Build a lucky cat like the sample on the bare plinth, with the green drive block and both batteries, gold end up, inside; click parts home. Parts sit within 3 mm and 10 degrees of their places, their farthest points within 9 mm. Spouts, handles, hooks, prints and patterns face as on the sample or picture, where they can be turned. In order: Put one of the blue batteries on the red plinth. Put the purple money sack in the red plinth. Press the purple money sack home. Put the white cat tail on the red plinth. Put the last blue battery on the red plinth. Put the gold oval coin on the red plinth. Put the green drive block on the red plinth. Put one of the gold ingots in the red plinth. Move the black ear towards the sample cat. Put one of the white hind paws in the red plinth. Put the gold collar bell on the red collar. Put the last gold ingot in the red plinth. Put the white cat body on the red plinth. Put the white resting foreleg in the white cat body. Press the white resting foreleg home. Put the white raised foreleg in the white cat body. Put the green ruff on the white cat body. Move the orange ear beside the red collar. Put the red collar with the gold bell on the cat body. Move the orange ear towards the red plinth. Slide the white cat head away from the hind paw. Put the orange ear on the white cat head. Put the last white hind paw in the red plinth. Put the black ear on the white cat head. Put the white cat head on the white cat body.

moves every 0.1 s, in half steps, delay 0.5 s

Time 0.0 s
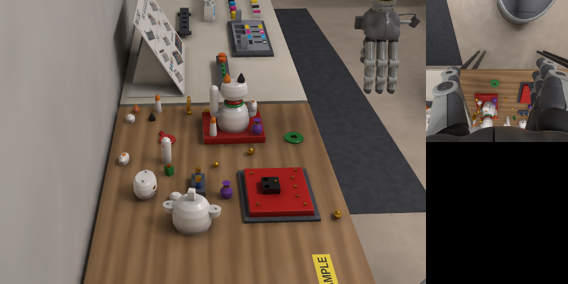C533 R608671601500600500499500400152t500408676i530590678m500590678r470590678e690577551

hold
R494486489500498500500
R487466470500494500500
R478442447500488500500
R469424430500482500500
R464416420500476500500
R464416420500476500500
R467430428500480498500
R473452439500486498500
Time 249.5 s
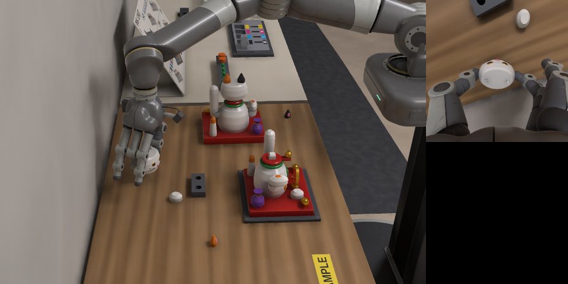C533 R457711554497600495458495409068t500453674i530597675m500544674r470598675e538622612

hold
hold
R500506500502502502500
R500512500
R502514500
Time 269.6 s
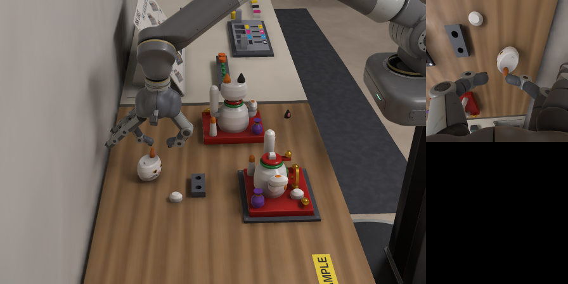C533 R467702556497600507400497500033t500471658i530625657m500527660r470625657e552589579

R519512467503414506500e504492526
R509514462501414508500e495500531
R499514464501414508500e487508534
R494514462499414508500
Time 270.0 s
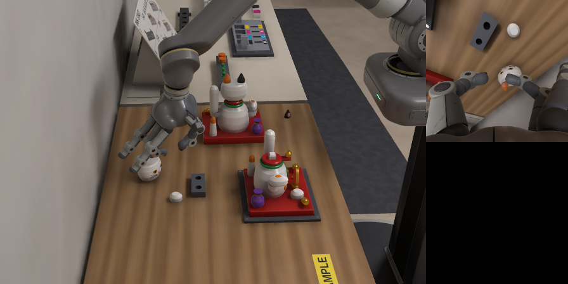C533 R474704551490599509417497445033t500471658i530625657m500527660r470625657e557582580

R493518465497414507500
R491522467497416507500
R490530471497428507500
R492536473497444505500
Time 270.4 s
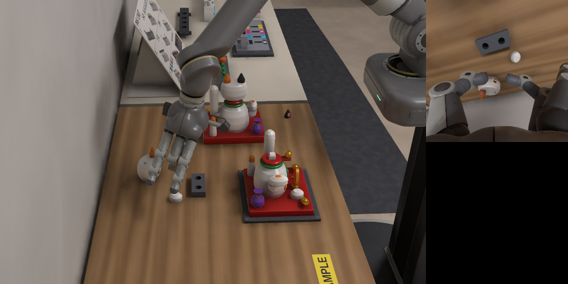C533 R479707544481598502470497405033t500471658i530625657m500527660r470625657e558579586

R495530482496466503500
R497520494
hold
R502504502
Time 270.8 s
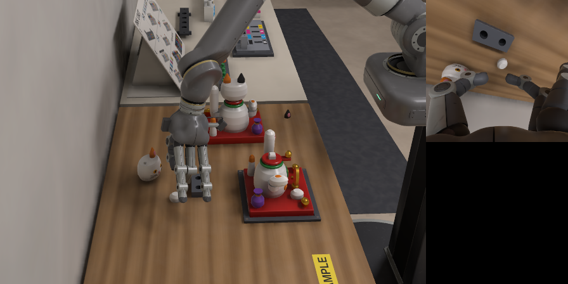C533 R477711535479597486544497410033t500471658i530625657m500527660r470625657e553585595

R502502502500500500500
hold
hold
R498516500
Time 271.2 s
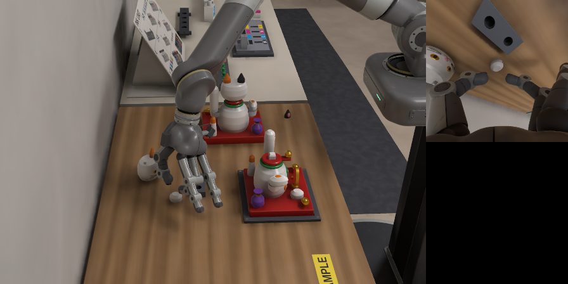C533 R476717530482596479567497426033t500471658i530625657m500527660r470625657e548593599

R498532502500498500500
R498532502
R500520500
R502510500
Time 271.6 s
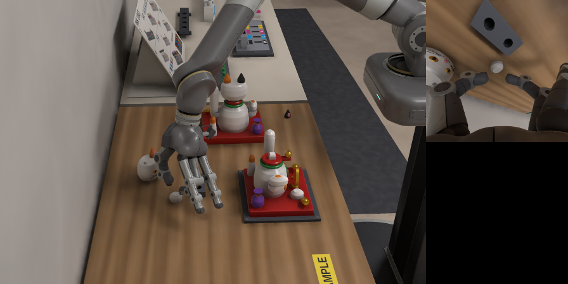C533 R476718531482596479567497426033t500471658i530625657m500527660r470625657e548593599

hold
hold
hold
Rt500510500m500492500
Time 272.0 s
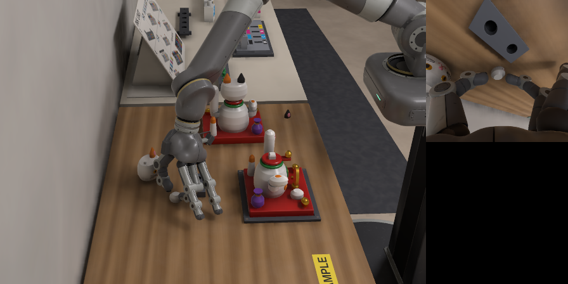C533 R476723531482596479568496426033t500471658i530625657m500527660r470625657e546596599

Rt500512500m500488500
Rt500502500m500499500
Rt500501499i500498502m500498498r500498501
Rt500501498i500494505m500497497r500496504
Rt500503498i500493506m500496498r500495504
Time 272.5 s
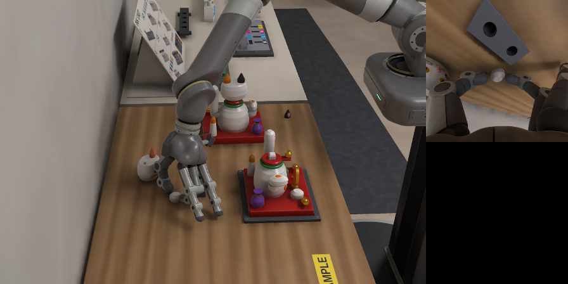C533 R476724531482596479568497426033t500471658i530625657m500527660r470625657e546597599

R500490500i500494505r500492506
R500474500t500503499i500493505m500496499r500493506
R502448502t500504499i500494505m500495498r500492506
R505420505t500504498i500493505m500494497r500492505
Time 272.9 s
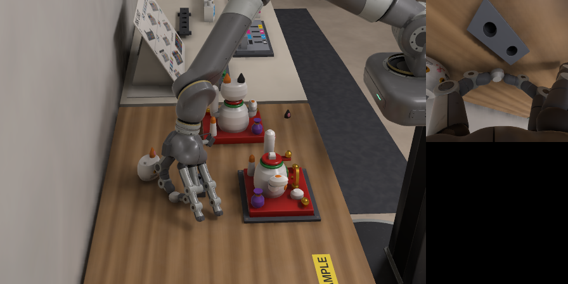C533 R476724531482596479568497426023t500476658i530624658m500522660r470623658e546597599

R510400515t500505498i500493505m500493497r500495503
R518390524500498498500i500496502m500492497r500494504
R528392536t500506497i500495503m500491496r500492505
R537396547500498498500i500495503
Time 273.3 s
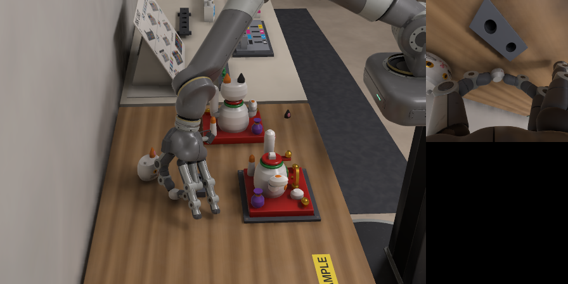C533 R476720531482596479568497426022t500477658i530615665m500522659r470616664e546595599

R545404558i500492504r500493504
R552414567500498498500i500493504r500495503
R560424574
R564434579502498498500i500494503r500497501
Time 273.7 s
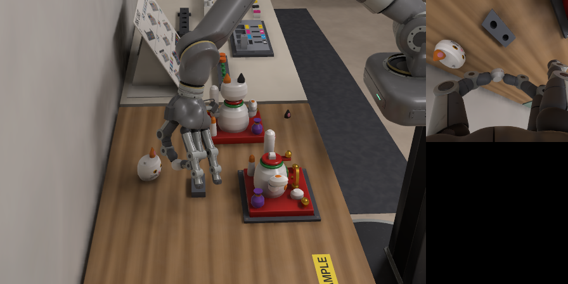C533 R479698535482596478568497427022t500477658i530608669m500522660r470608669e554583604

R567442571502496498500i500496502
R569446554e591458525
R567448543500498498500i500498501r500497501
R562454523
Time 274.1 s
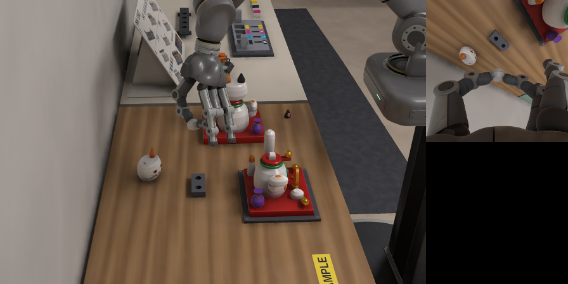C533 R490677548482596478569497428022t500477658i530601674m500522659r470600674e570567614

R557462504
R552466496e569470463
R548468495500498498500e568472454
R543474490e554480456
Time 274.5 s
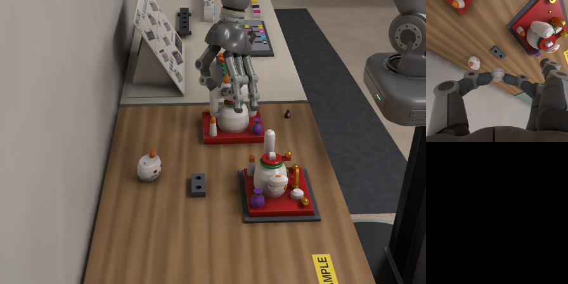C533 R505664562482596478571497429022t500477658i530597676m500522659r470597675e591556621

R532482487e540488470
R528486486e530494485
R530486485e525498504
R532484487500498498500e518500526
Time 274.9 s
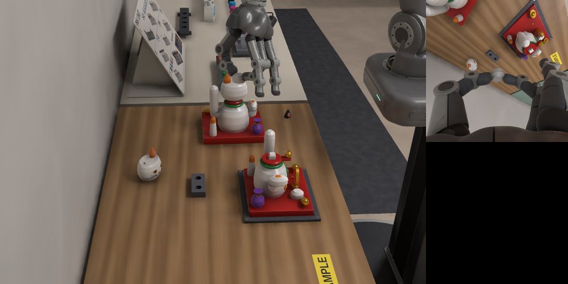C533 R517656563482596478571497430022t500477658i530596676m500522659r470595676e609548616

R536486483e513504547
R552492472500498500500e511510563
R567506464
R565526464
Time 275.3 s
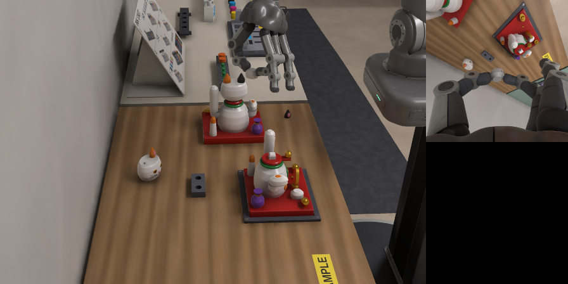C533 R524652560483596478571497430022t500477658i530596676m500522659r470595676e619545609

R552548470500498500500
R543570475
R536578481500498498500e490492457
R523562489e491492455
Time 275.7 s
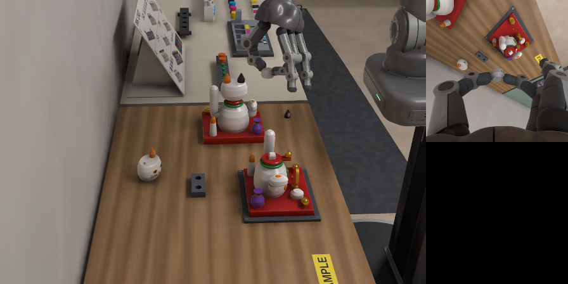C533 R534650555483596478572497431022t500477658i530596676m500522659r470595676e623546618

R509544495498498500500e493496467
R506536499
R508534499
R507534495
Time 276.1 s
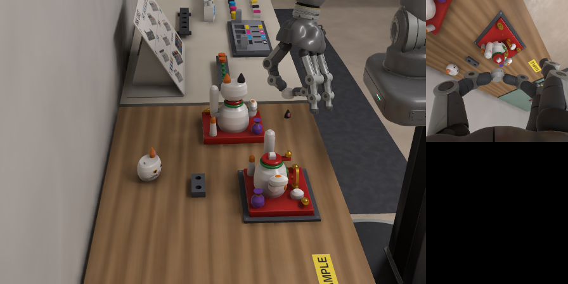C533 R545660549483596478573497431022t500477658i530596676m500522659r470595676e624546619

R505536495
R504530497
R502520498500498500500
R502516500
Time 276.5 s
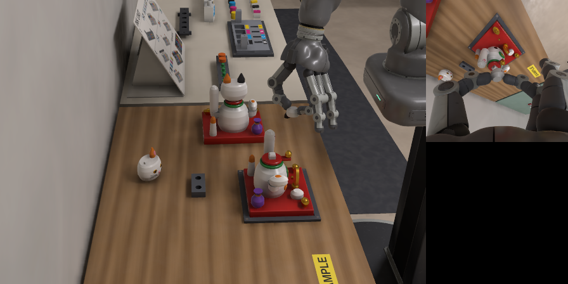C533 R548671547484596477573496432022t500477658i530596676m500522659r470595676e622545610

R500516502
R500516502
R502516500
R502516500
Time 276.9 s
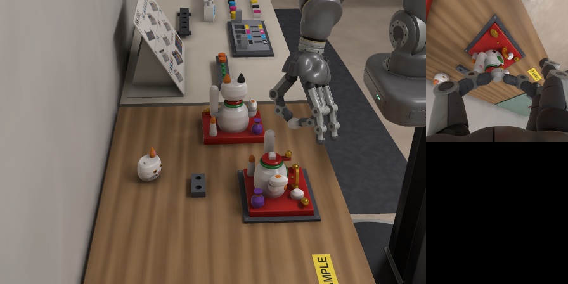C533 R550679546484596477574496432022t500477658i530596676m500522659r470595676e621544601

R500516498
R502516498
R502514500
R502514500
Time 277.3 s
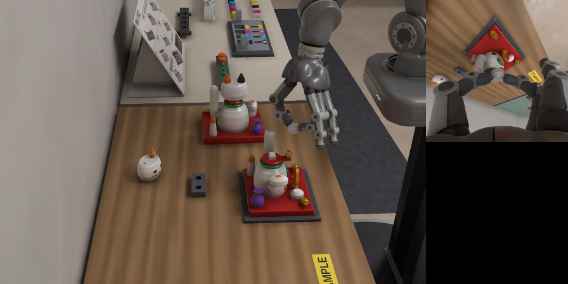C533 R550683546484596477574496433022t500477658i530596676m500522659r470595676e617545601

R502516500e477506507
R502516500e477506507
R502516500e480506503
R502516500e480506501
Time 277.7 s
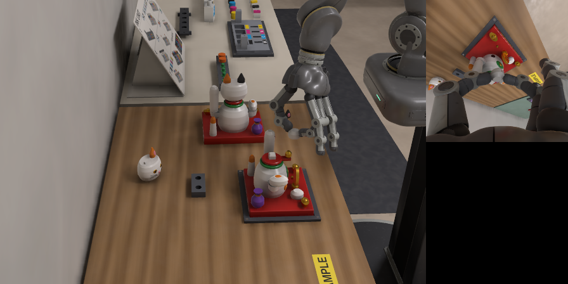C533 R550687546484596477574496433022t500477658i530596676m500522659r470595676e612546603

R500530498e465510497
R502548500e448516490
R502556498e444520478
R502556500e451520467
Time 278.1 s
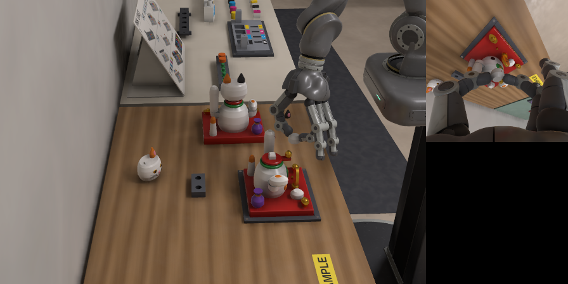C533 R551690546484596477574496433022t500477658i530596676m500522659r470595676e607547604

R502550500500498502500e460518460
R502544500e469516454
R502538500
R500528500
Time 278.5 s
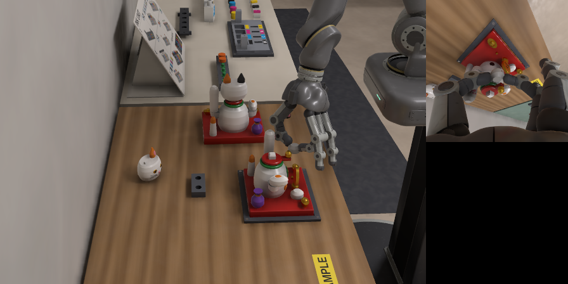C533 R551699546484596477574496433022t500477658i530596676m500522659r470595676e599549604

R500516502
hold
hold
hold
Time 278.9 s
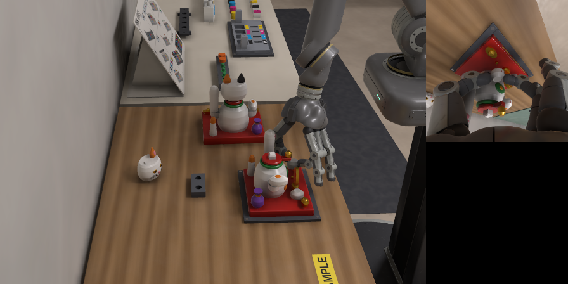C533 R551710545484596477575496434022t500477658i530596676m500522659r470595676e589553596

hold
R500500500
hold
hold
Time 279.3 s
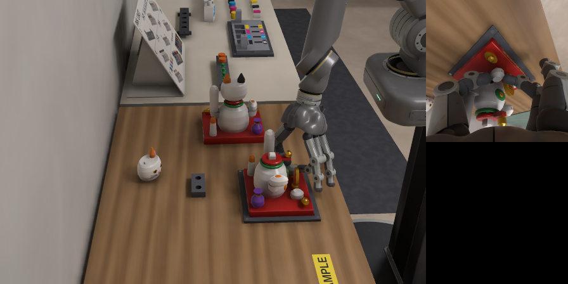C533 R551713546484596477575497434022t500477658i530596676m500522659r470595676e587555589

R498510500t500508496m500489496
R498518500500498498500t500510495m500486494
R498514500
R498508502498498500500m500485493
R502508500t500510494i500499500
R502508500
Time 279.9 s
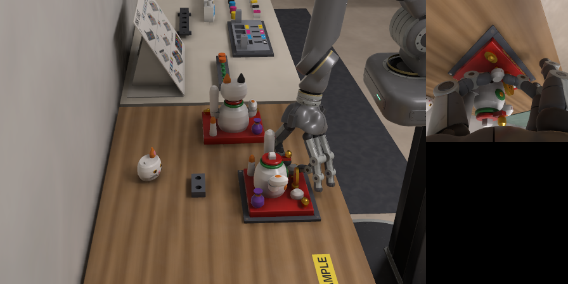C533 R551713546484596477575497434022t500477658i530596676m500522659r470595676e587555588

R498508500
R500506500
R500504500
hold
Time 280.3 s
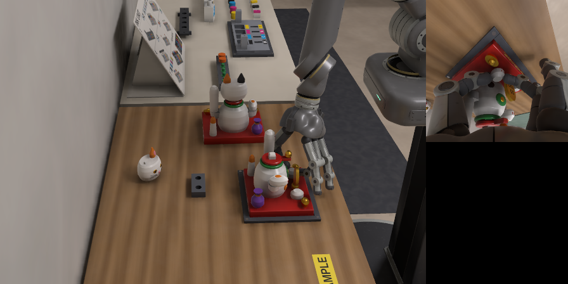C533 R551716546485596476576496435022t500477658i530596676m500522660r470595676e584557586

hold
R500514500t500515491i500502499m500476487r500502499
R500524498t500520488m500469481
R500530498i500501499m500468480r500501500
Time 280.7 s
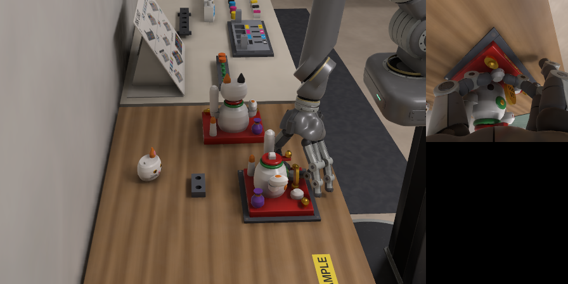C533 R551718546485596476576496435022t500477658i530594676m500522660r470595676e584557583

R498534498m500468482r500499500
R498534498t500521489i500499500
Rm500468485r500498501
hold
